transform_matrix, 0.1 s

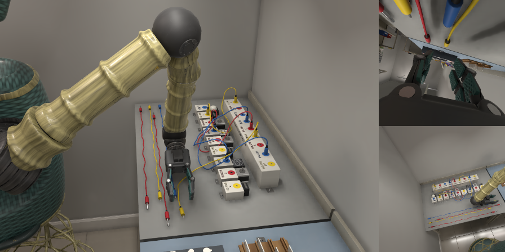R 510 -271 66, -26 -88 -39, 96 -28 0, 50. Base. Camera 175 -1055 810, 36 78 -51, 91 -42 1
matrix: 0.107 0.959 -0.262 0.510 0.375 -0.283 -0.883 -0.271 -0.921 -0.004 -0.390 0.066; gripper: 0.050
base: 0.000 0.000 0.000

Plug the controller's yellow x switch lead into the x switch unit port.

matrix: 0.105 0.966 -0.236 0.509 0.379 -0.258 -0.889 -0.273 -0.919 0.004 -0.393 0.060; gripper: 0.020
